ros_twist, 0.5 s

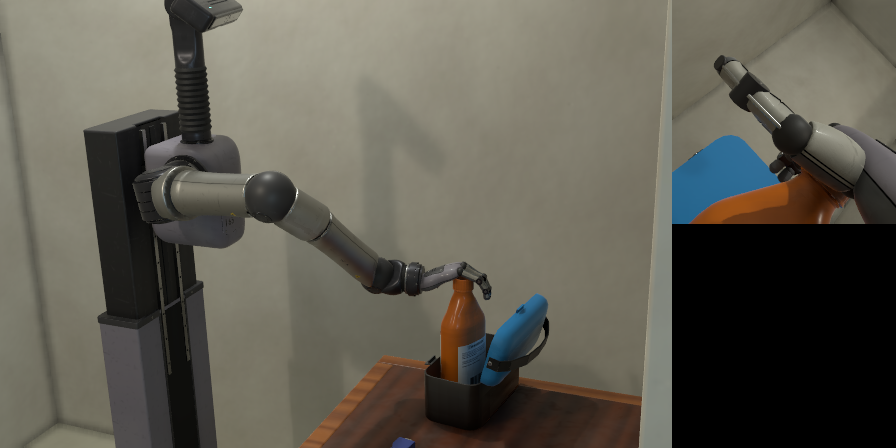R 650 9 930, 75 16 -64, 63 9 77, 17, tips 100 23 44, 17 53 105, 3 53 106, -11 56 103. Camera 1110 -1562 1595, -41 86 -30, 91 42 -4

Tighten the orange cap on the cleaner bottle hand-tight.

twist: {linear: {x: 0.007, y: -0.016, z: -0.005}, angular: {x: 0.01, y: 0.00, z: -0.59}}
gripper: {position: 0.012}
thumb: {thumb_x: 0.000, thumb_y: 0.000, thumb_z: 0.000}
index: {index_x: 0.002, index_y: -0.002, index_z: 0.001}
middle: {middle_x: 0.002, middle_y: -0.013, middle_z: -0.002}
ring: {ring_x: 0.000, ring_y: -0.011, ring_z: -0.002}
